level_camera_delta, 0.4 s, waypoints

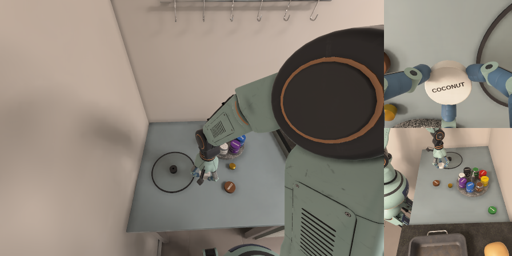R 56 613 290, 0 100 -1, -66 0 75, 44, tips 0 -29 146, 26 15 146, -26 16 146. Base. Camera 692, 0 74 68, 100 0 0

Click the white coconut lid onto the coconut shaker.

R555477577500507499486t500530485i464478477m536478476
